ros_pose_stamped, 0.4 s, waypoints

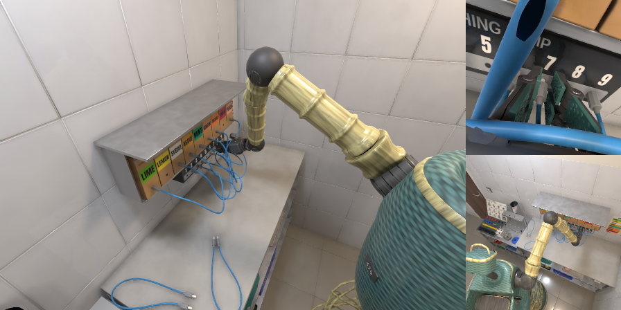R 693 -707 247, 87 -34 -37, -36 -93 1, 16. Base. Camera 502 318 919, 10 -81 -57, -99 -10 -2
pose: {position: {x: 0.6925, y: -0.7072, z: 0.2472}, orientation: {x: 0.813, y: -0.151, z: 0.552, w: 0.107}}
gripper: {position: 0.0162}
base: {forward: 0.0000, left: 0.0000, turn_left: 0.000}

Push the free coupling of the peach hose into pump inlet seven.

pose: {position: {x: 0.6987, y: -0.7085, z: 0.2492}, orientation: {x: 0.812, y: -0.150, z: 0.554, w: 0.107}}
gripper: {position: 0.0000}
base: {forward: 0.0001, left: 0.0000, turn_left: 0.000}
